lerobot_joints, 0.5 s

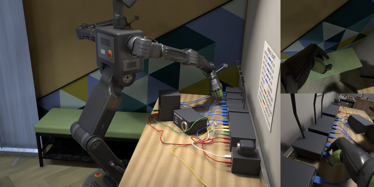R joints 74 10 -108 33 -115 97 -3, 592 -310 48, 33 -35 -88, -74 -68 0, 0, tips 11 40 122, 15 63 126, 6 45 62, -10 43 56, -22 42 51. L joints 125 97 -112 127 -109 75 -82, 414 390 292, 29 -47 -83, -60 -77 22, 10, tips 15 -29 124, 15 -64 126, 6 -44 74, -10 -41 66, -21 -39 60. Torso joints 464. Base. Camera -898 -1624 794, 51 78 -35, 84 -55 0
{"right_j1.pos": 74.3, "right_j2.pos": 10.0, "right_j3.pos": -107.8, "right_j4.pos": 33.4, "right_j5.pos": -115.1, "right_j6.pos": 96.7, "right_j7.pos": -3.2, "right_grip.pos": 0, "right_thumb_x.pos": 10.6, "right_thumb_y.pos": 39.5, "right_thumb_z.pos": 122.3, "right_index_x.pos": 15.1, "right_index_y.pos": 63.2, "right_index_z.pos": 125.6, "right_middle_x.pos": 6.2, "right_middle_y.pos": 44.8, "right_middle_z.pos": 62.4, "right_ring_x.pos": -10.0, "right_ring_y.pos": 43.2, "right_ring_z.pos": 56.2, "right_little_x.pos": -22.1, "right_little_y.pos": 42.2, "right_little_z.pos": 51.0, "left_j1.pos": 125.3, "left_j2.pos": 96.9, "left_j3.pos": -111.8, "left_j4.pos": 127.1, "left_j5.pos": -109.0, "left_j6.pos": 74.6, "left_j7.pos": -82.1, "left_grip.pos": 10, "left_thumb_x.pos": 15.0, "left_thumb_y.pos": -29.1, "left_thumb_z.pos": 124.4, "left_index_x.pos": 15.3, "left_index_y.pos": -63.9, "left_index_z.pos": 125.5, "left_middle_x.pos": 6.3, "left_middle_y.pos": -43.7, "left_middle_z.pos": 74.3, "left_ring_x.pos": -9.9, "left_ring_y.pos": -40.6, "left_ring_z.pos": 66.1, "left_little_x.pos": -20.9, "left_little_y.pos": -39.4, "left_little_z.pos": 59.6, "t1.pos": 463.8, "forward.pos": 0.0, "left.pos": 0.0, "turn_left.pos": 0.0}

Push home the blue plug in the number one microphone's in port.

{"right_j1.pos": 75.2, "right_j2.pos": 13.5, "right_j3.pos": -108.7, "right_j4.pos": 43.0, "right_j5.pos": -116.8, "right_j6.pos": 97.0, "right_j7.pos": 1.3, "right_grip.pos": 0, "right_thumb_x.pos": 20.0, "right_thumb_y.pos": 70.8, "right_thumb_z.pos": 106.0, "right_index_x.pos": 22.7, "right_index_y.pos": 24.5, "right_index_z.pos": 106.6, "right_middle_x.pos": 6.1, "right_middle_y.pos": 45.1, "right_middle_z.pos": 63.3, "right_ring_x.pos": -10.1, "right_ring_y.pos": 43.5, "right_ring_z.pos": 56.0, "right_little_x.pos": -21.8, "right_little_y.pos": 42.2, "right_little_z.pos": 51.0, "left_j1.pos": 125.3, "left_j2.pos": 97.4, "left_j3.pos": -111.7, "left_j4.pos": 127.1, "left_j5.pos": -108.9, "left_j6.pos": 74.5, "left_j7.pos": -82.5, "left_grip.pos": 10, "left_thumb_x.pos": 15.0, "left_thumb_y.pos": -29.0, "left_thumb_z.pos": 124.4, "left_index_x.pos": 14.8, "left_index_y.pos": -63.9, "left_index_z.pos": 125.6, "left_middle_x.pos": 5.5, "left_middle_y.pos": -43.5, "left_middle_z.pos": 74.4, "left_ring_x.pos": -10.0, "left_ring_y.pos": -40.9, "left_ring_z.pos": 66.2, "left_little_x.pos": -20.6, "left_little_y.pos": -39.4, "left_little_z.pos": 59.7, "t1.pos": 463.8, "forward.pos": 0.0, "left.pos": 0.0, "turn_left.pos": 0.0}
